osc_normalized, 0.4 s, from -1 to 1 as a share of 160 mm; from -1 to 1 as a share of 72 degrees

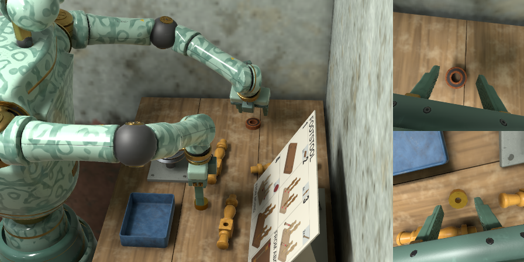R 502 -47 809, 0 1 -100, 0 100 1, 56. L 634 312 820, 8 49 -87, 98 -17 -1, 66. Base. Camera 659 -1313 1992, -10 79 -61, 100 8 -5

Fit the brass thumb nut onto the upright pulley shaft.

[0.000, 0.002, -0.186, -0.002, 0.007, -0.021, -0.01, 0.000, 0.000, 0.000, 0.000, 0.000, 0.000, -0.20, 0.000, 0.000, 0.000]
